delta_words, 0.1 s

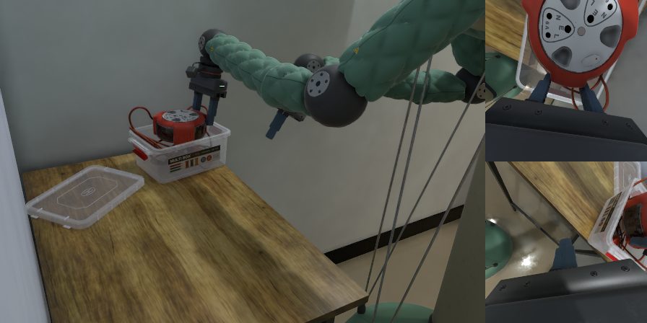R 92 456 1113, -48 79 -38, -87 -47 13, 0. L -101 444 1188, -15 98 -15, -69 0 72, 54. Camera 1326, 1 44 90, 100 -3 0

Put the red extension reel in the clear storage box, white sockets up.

R right 0 tipaway 0 L down 20 tipaway 0 close 24
